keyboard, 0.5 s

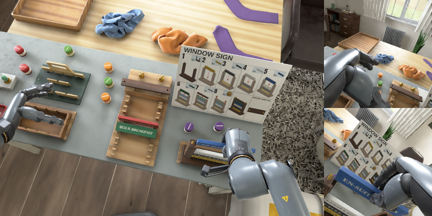R 202 741 162, 4 100 9, 21 -9 97, 7, tips 17 33 124, 24 56 125, 6 57 125, -13 42 57. L -312 636 258, 68 67 30, 42 -3 -91, 96, tips 17 13 122, 29 -106 123, 6 -107 125, -18 -107 121. Base. Camera 1858, 0 93 36, 100 0 0

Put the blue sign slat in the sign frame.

R> f29 w2 e1 x7
